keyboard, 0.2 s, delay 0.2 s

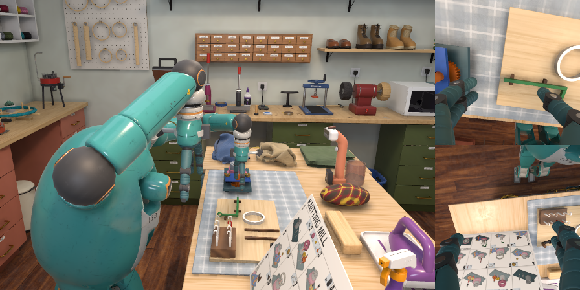R -59 322 741, 0 100 0, 9 0 100, 126, tips 0 -75 146, 12 74 147, -12 74 147. L 95 552 1270, 0 100 0, 4 0 -100, 89, tips 0 53 146, 12 -53 147, -12 -52 147. Base. Camera 1540, 0 30 95, 100 -1 0

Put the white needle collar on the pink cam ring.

L> d12 f11 s44 e1
